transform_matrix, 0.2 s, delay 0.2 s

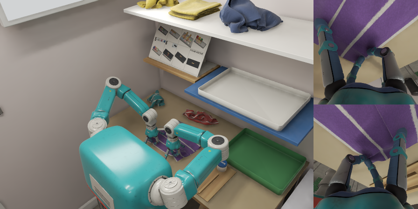R 365 32 26, 0 0 -100, 0 -100 0, 0, tips 0 -6 121, 83 0 119, 0 4 120, -85 0 117. L 360 208 10, 0 0 -100, 1 -100 0, 12, tips 0 13 120, 92 0 112, 0 -13 120, -93 0 111. Base. Camera -340 -722 1153, 51 62 -59, 73 -68 -8
right matrix: 1.000 0.003 0.001 0.365 0.003 -1.000 0.000 0.032 0.001 0.000 -1.000 0.026; gripper: 0.000; thumb: 0.000 -0.006 0.121; index: 0.083 0.000 0.119; middle: 0.000 0.004 0.120; ring: -0.085 0.000 0.117
left matrix: 1.000 0.008 0.002 0.360 0.008 -1.000 -0.003 0.208 0.002 0.003 -1.000 0.010; gripper: 0.012; thumb: 0.000 0.013 0.120; index: 0.092 0.000 0.112; middle: 0.000 -0.013 0.120; ring: -0.093 0.000 0.111
base: 0.000 0.000 0.000

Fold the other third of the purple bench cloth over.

right matrix: 1.000 0.003 0.000 0.365 0.003 -1.000 -0.001 0.032 0.000 0.001 -1.000 0.026; thumb: 0.000 0.007 0.113; index: 0.085 0.000 0.117; middle: 0.000 -0.011 0.109; ring: -0.086 0.000 0.117
left matrix: 1.000 0.008 0.000 0.360 0.008 -1.000 -0.002 0.209 0.000 0.002 -1.000 0.008; gripper: 0.004; thumb: 0.000 0.006 0.123; index: 0.096 0.000 0.108; middle: 0.000 -0.010 0.123; ring: -0.096 0.000 0.108
